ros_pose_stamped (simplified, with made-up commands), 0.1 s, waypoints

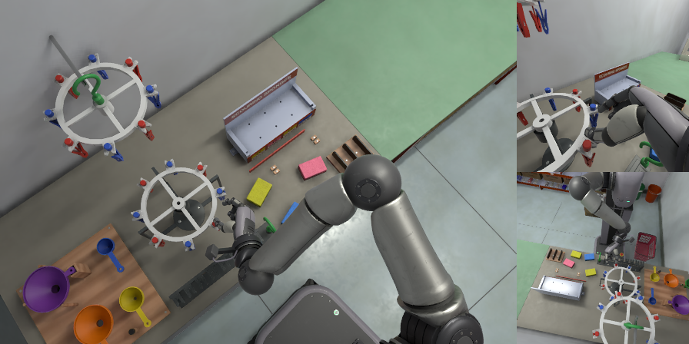R 515 -53 187, 69 24 -69, 34 -94 1, 19, tips 13 18 105, 13 61 106, 6 37 62, -8 34 55. Base. Camera 331 9 1092, 21 -20 -96, -70 -72 0
pose: {position: {x: 0.5148, y: -0.0529, z: 0.1875}, orientation: {x: -0.905, y: -0.159, z: -0.390, w: 0.064}}
gripper: {position: 0.0189}
thumb: {thumb_x: 0.0128, thumb_y: 0.0176, thumb_z: 0.1047}
index: {index_x: 0.0132, index_y: 0.0612, index_z: 0.1056}
middle: {middle_x: 0.0056, middle_y: 0.0369, middle_z: 0.0622}
ring: {ring_x: -0.0081, ring_y: 0.0339, ring_z: 0.0551}
base: {forward: 0.0000, left: 0.0000, turn_left: 0.000}

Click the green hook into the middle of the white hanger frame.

pose: {position: {x: 0.4202, y: -0.0939, z: 0.1424}, orientation: {x: -0.910, y: -0.061, z: -0.410, w: 0.023}}
gripper: {position: 0.0194}
thumb: {thumb_x: 0.0129, thumb_y: 0.0173, thumb_z: 0.1047}
index: {index_x: 0.0132, index_y: 0.0620, index_z: 0.1056}
middle: {middle_x: 0.0056, middle_y: 0.0369, middle_z: 0.0623}
ring: {ring_x: -0.0081, ring_y: 0.0339, ring_z: 0.0552}
base: {forward: 0.0002, left: -0.0003, turn_left: 0.000}
